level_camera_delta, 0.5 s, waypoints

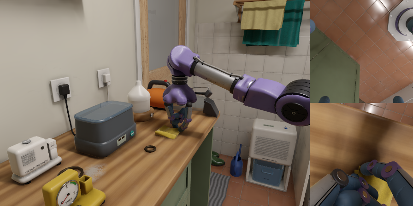R 90 359 809, 0 100 0, -84 0 -54, 0, tips 0 22 144, 12 0 178, 0 -24 104, -18 0 179. L -119 133 -113, 0 100 0, 45 0 89, 195, tips 0 110 179, 110 0 179, 0 -110 179, -110 0 179. Camera 379, -1 30 95, 100 2 0

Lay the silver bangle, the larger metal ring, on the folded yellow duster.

R489469500500500500500t500508488i501500500m500499507r499500500
